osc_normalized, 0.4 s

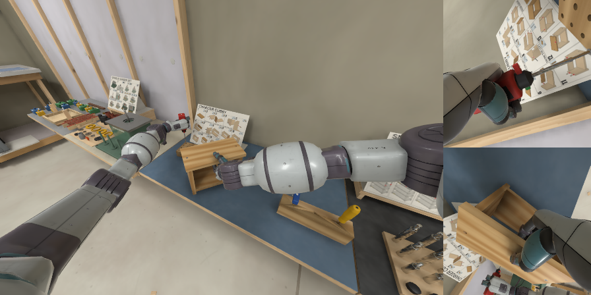R 719 228 967, 74 67 1, 2 -1 -100, 11, tips 22 40 153, 31 72 154, 7 72 154. L 1036 569 980, 97 25 -5, -25 96 -14, 0, tips 13 -56 140, 27 -38 131, 8 -43 97. Base. Head 18 37. Camera 203 28 1448, 76 25 -60, 31 -95 0

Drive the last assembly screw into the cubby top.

[0.000, 0.000, 0.000, 0.000, 0.000, 0.000, 1.00, 0.000, 0.000, 0.000, 0.000, 0.000, 0.000, 0.000, 0.000, 0.000, -0.004, 0.000, -0.022, 0.000, 0.000, 0.000, 1.00, 0.000, 0.000, 0.000, 0.000, 0.000, 0.000, 0.000, 0.000, 0.000, 0.000, 0.000, 0.000, 0.000, 0.000]
